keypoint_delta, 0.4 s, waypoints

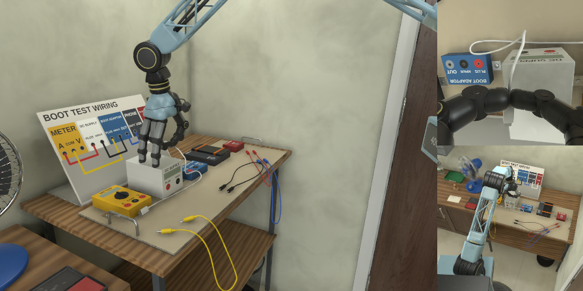R -145 297 888, 12 98 14, -61 18 -77, 0, tips 0 -11 157, 30 95 176, 0 8 160, -30 95 176. Base. Camera 452, 0 32 95, 100 0 0

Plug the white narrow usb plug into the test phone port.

R606482537493505471493500470t500514491i500500500m500478485r500500500 B500500500
